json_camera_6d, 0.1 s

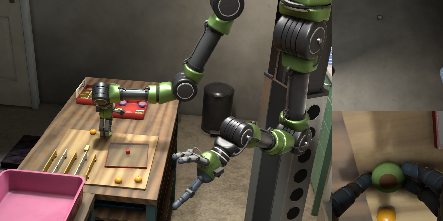R -264 99 2002, -3 89 45, -16 44 -88, 36, tips 0 -27 146, 12 25 147, -12 25 147. L 33 187 1168, -74 28 -61, -4 89 45, 126, tips 0 75 145, 12 -74 147, -12 -74 147. Base. Camera 1023, 3 -89 -45
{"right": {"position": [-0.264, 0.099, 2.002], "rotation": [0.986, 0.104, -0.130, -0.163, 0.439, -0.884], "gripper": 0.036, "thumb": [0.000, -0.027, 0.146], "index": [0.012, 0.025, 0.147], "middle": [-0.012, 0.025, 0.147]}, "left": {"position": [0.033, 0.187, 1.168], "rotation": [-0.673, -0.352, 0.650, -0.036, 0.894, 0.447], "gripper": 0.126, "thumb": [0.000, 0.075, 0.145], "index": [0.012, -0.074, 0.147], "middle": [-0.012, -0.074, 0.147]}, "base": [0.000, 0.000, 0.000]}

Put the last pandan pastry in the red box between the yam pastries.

{"right": {"position": [-0.263, 0.083, 1.995], "rotation": [0.986, 0.103, -0.130, -0.163, 0.439, -0.884], "gripper": 0.020, "thumb": [0.000, -0.023, 0.145], "index": [0.012, 0.021, 0.146], "middle": [-0.012, 0.022, 0.146]}, "left": {"position": [0.033, 0.187, 1.168], "rotation": [-0.673, -0.352, 0.651, -0.036, 0.894, 0.446], "gripper": 0.126, "thumb": [0.000, 0.075, 0.145], "index": [0.012, -0.074, 0.147], "middle": [-0.012, -0.074, 0.147]}, "base": [0.000, 0.000, 0.000]}
